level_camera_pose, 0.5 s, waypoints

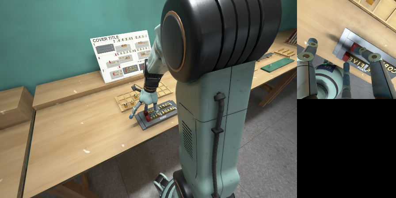R -12 504 426, -12 99 -8, 88 15 46, 79, tips 0 -86 146, 28 13 150, -22 13 146. Base. Camera 577, 0 69 72, 100 0 0
R497626357488599492588515546079t500500500i500500500m500500500 B500500500

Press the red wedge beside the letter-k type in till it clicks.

R495626363499600501588500547073i492497497
